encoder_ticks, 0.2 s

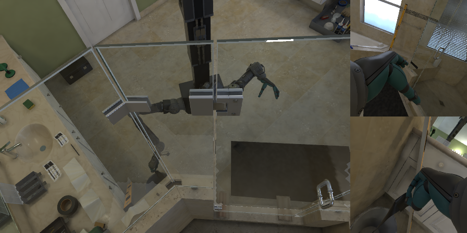R joints 29 103 -61 129 12 -63 116, 434 -534 657, 30 -20 -93, 65 -68 35, 0, tips 18 41 108, 19 52 108, 7 45 63, -10 43 55. L joints 111 131 -38 142 103 -80 91, 246 426 1088, 76 -33 -55, -49 -86 -16, 96, tips 15 12 123, 21 -106 124, 4 -106 125, -13 -107 122. Torso joints 65. Base. Camera 1104 -218 2668, -49 -2 -87, 20 97 -14
2383,3219,1356,3518,2180,1336,3363,0,18,41,108,19,52,108,7,45,63,-10,43,55,3316,3534,1616,3666,3226,1132,3080,96,15,12,123,21,-106,124,4,-106,125,-13,-107,122,65,0,0,2048

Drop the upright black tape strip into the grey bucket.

2386,3224,1358,3521,2186,1336,3360,0,22,64,89,25,29,90,7,45,63,-10,43,55,3309,3527,1625,3659,3226,1127,3083,96,15,12,123,21,-106,124,4,-106,125,-13,-107,122,43,0,0,2048
